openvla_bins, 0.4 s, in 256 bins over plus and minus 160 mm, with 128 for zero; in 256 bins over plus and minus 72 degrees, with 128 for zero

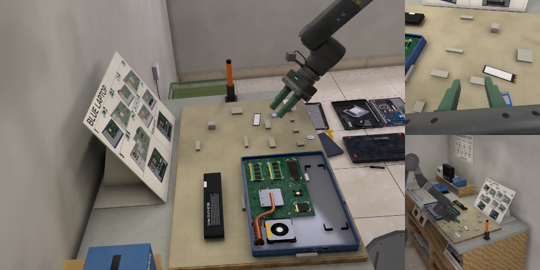R 229 -78 1249, -62 74 26, -27 -51 81, 41. Base. Camera 724, -10 -83 -55

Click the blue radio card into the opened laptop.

138 108 177 125 121 129 95 128 128 128
